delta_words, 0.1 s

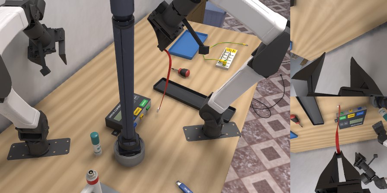R 58 424 709, -49 81 32, -51 4 -86, 13. L -329 530 771, 9 87 49, -99 14 -8, 75. Camera 708, 0 67 75, 100 0 0

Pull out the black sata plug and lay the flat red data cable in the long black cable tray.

R right 33 up 19 away 22 tipaway 4 cw 1 tipleft 1 close 10 L right 0
